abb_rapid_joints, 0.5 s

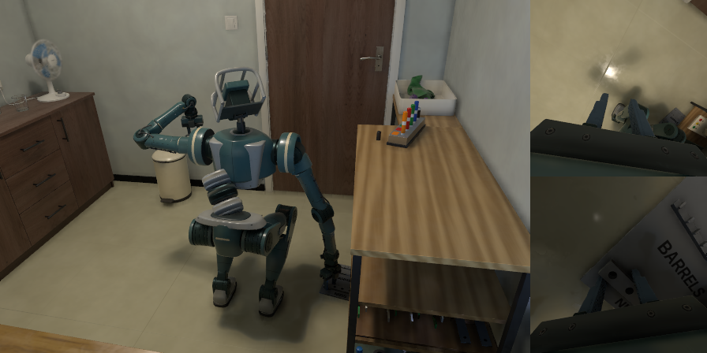R joints -6 28 -43 32 -113 18 -70, 107 -400 22, -1 1 -100, 79 -61 -1, 46. L joints 68 89 -36 126 -75 113 60, 302 381 737, 8 3 -100, 34 -94 0, 36. Torso joints 23. Base. Camera -1472 -591 1486, 85 28 -45, 29 -96 -5
T_ROB_R: MoveAbsJ [-6.3,28.3,-42.8,32.3,-113.5,18.0,-70.2], vmax, fine, tool0;
T_ROB_R: g_MoveTo 46.1;
T_ROB_L: MoveAbsJ [68.2,88.9,-35.8,126.0,-74.5,113.3,59.6], vmax, fine, tool0;
T_ROB_L: g_MoveTo 36.2;
Set_torso [23.3];
Set_base [0.0,0.0,0.0];

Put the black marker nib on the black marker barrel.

T_ROB_R: MoveAbsJ [-6.9,27.6,-40.5,30.9,-112.0,17.8,-63.6], vmax, fine, tool0;
T_ROB_R: g_MoveTo 0.3;
T_ROB_L: MoveAbsJ [68.2,89.0,-35.9,126.0,-74.5,113.2,59.5], vmax, fine, tool0;
